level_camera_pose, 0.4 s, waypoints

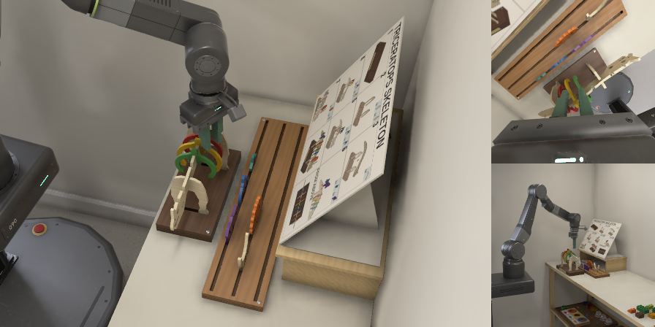R -67 876 809, -1 100 0, -73 0 -69, 19. Camera 1072, 0 76 65, 100 0 0
R483719452499600500427500431019

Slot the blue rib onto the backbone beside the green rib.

R492728452500600500402500481022
